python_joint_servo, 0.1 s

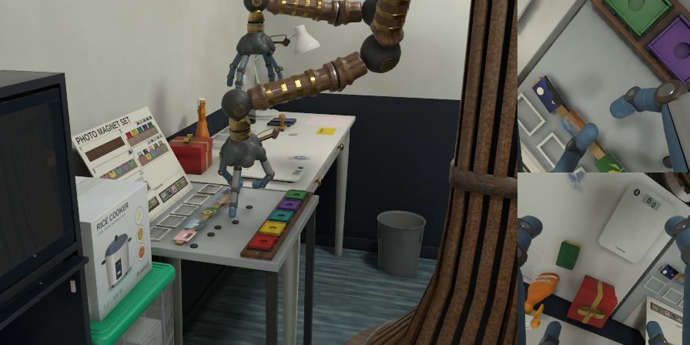R joints 34 52 -73 83 50 -99 -51, 745 -177 302, 0 0 -100, 0 100 0, 195, tips 0 -110 179, 109 0 179, 0 109 179, -109 0 179. L joints -66 39 114 92 -19 -86 -31, 556 169 63, 9 -33 -94, -97 -26 0, 28, tips 0 24 163, 143 0 160, 0 -23 163, -145 0 158. Torso joints 597. Base. Camera -343 1548 631, 50 -81 -30, -85 -53 0
right.servo_j([0.600, 0.914, -1.275, 1.444, 0.872, -1.721, -0.884])
right.gripper.move(0.195)
right.move_thumb(0.000, -0.110, 0.179)
right.move_index(0.109, 0.000, 0.179)
right.move_middle(0.000, 0.109, 0.179)
right.move_ring(-0.109, 0.000, 0.179)
left.servo_j([-1.155, 0.689, 1.986, 1.600, -0.334, -1.503, -0.547])
left.gripper.move(0.028)
left.move_thumb(0.000, 0.024, 0.163)
left.move_index(0.143, 0.000, 0.160)
left.move_middle(0.000, -0.023, 0.163)
left.move_ring(-0.145, 0.000, 0.158)
torso.move(0.597)
base.move(0.000, 0.000, 0.000)

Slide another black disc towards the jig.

right.servo_j([0.600, 0.914, -1.275, 1.444, 0.872, -1.721, -0.883])
left.servo_j([-1.050, 0.653, 1.916, 1.558, -0.323, -1.533, -0.567])
left.move_thumb(0.000, 0.025, 0.163)
left.move_index(0.147, 0.000, 0.157)
left.move_ring(-0.147, 0.000, 0.157)
